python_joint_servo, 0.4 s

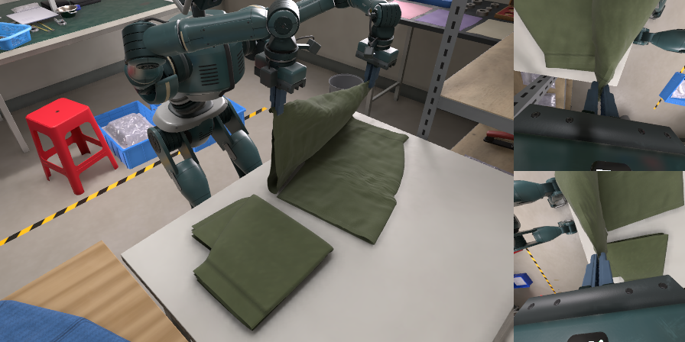R joints 128 22 -111 68 -52 103 -48, 495 -141 1069, -10 0 -100, 100 1 -10, 3. L joints 124 48 -116 89 -65 96 -55, 472 293 964, -10 0 -100, -100 1 10, 7. Torso joints 268. Base. Camera 1043 -703 1525, -58 51 -63, 69 72 -4
right.servo_j([2.240, 0.383, -1.943, 1.190, -0.899, 1.789, -0.833])
right.gripper.move(0.003)
left.servo_j([2.164, 0.846, -2.028, 1.545, -1.139, 1.672, -0.961])
left.gripper.move(0.007)
torso.move(0.268)
base.move(0.000, 0.000, 0.000)

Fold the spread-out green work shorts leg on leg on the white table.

right.servo_j([2.181, 0.309, -1.948, 1.019, -0.928, 1.820, -0.919])
right.gripper.move(0.005)
left.servo_j([2.127, 0.795, -2.021, 1.446, -1.135, 1.681, -1.009])
left.gripper.move(0.004)
